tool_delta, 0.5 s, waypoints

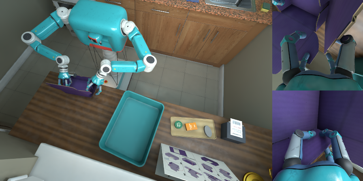R -561 951 461, -9 69 -71, -75 -52 -41, 13, tips 0 -16 121, 15 0 122, 0 10 119, -8 0 120. L -305 853 400, -55 73 -40, 48 67 57, 79, tips 0 47 123, 46 0 123, 0 -46 123, -47 0 123. Base. Camera 991, 1 91 41, 100 -1 0

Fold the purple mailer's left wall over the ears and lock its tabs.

R494496507502499500487t500526480i461500463m500467467r534500464 L509484504503493483502t500500500i500500500m500498501r501500500 B500500500
